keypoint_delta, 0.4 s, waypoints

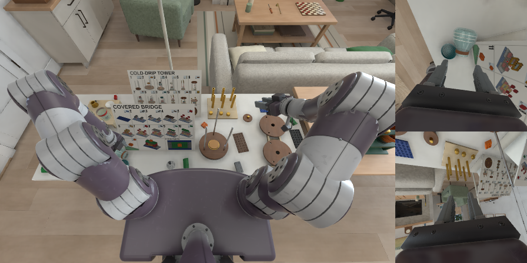R 287 570 449, -39 64 66, -87 0 -50, 32. L -396 764 294, -5 100 1, 39 1 92, 61. Base. Head 0 62. Camera 1605, 0 88 47, 100 0 0

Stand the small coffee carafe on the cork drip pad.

R501500499 L545551481395466542396465542 B500500500
